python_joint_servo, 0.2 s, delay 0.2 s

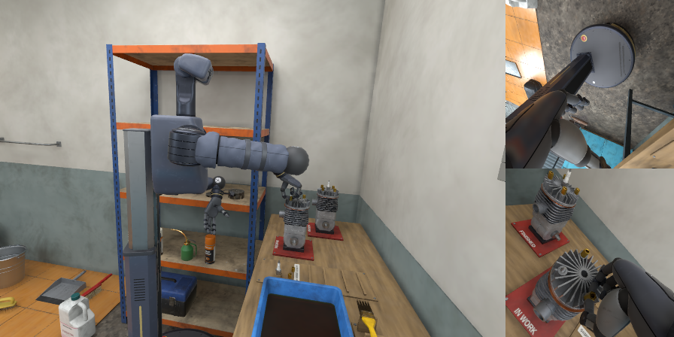R joints 85 6 -97 96 47 -86 98, 521 78 257, 0 1 -100, 100 -7 0, 3, tips 17 34 106, 18 59 108, 7 45 64, -10 42 58, -22 41 52. L joints -39 14 9 136 54 -102 136, 198 149 119, 26 -88 -40, 57 -20 80, 96, tips 15 12 123, 21 -106 124, 4 -106 125, -13 -107 122, -28 -104 102. Torso joints 825. Base. Camera 116 -969 602, 20 96 -18, 98 -19 5
right.servo_j([1.479, 0.102, -1.697, 1.668, 0.818, -1.509, 1.713])
right.gripper.move(0.003)
right.move_thumb(0.017, 0.034, 0.106)
right.move_index(0.018, 0.059, 0.108)
right.move_middle(0.007, 0.045, 0.064)
right.move_ring(-0.010, 0.042, 0.058)
right.move_little(-0.022, 0.041, 0.052)
left.servo_j([-0.673, 0.245, 0.160, 2.375, 0.939, -1.780, 2.375])
left.gripper.move(0.096)
left.move_thumb(0.015, 0.012, 0.123)
left.move_index(0.021, -0.106, 0.124)
left.move_middle(0.004, -0.106, 0.125)
left.move_ring(-0.013, -0.107, 0.122)
left.move_little(-0.028, -0.104, 0.102)
torso.move(0.825)
base.move(0.000, 0.000, 0.000)

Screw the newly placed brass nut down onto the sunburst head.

right.servo_j([1.453, -0.003, -1.670, 1.553, 0.856, -1.720, 1.949])
right.gripper.move(0.004)
right.move_thumb(0.017, 0.032, 0.106)
right.move_index(0.018, 0.060, 0.108)
right.move_middle(0.007, 0.044, 0.064)
right.move_ring(-0.010, 0.042, 0.057)
right.move_little(-0.021, 0.040, 0.052)
left.servo_j([-0.673, 0.244, 0.156, 2.374, 0.935, -1.777, 2.375])
torso.move(0.826)
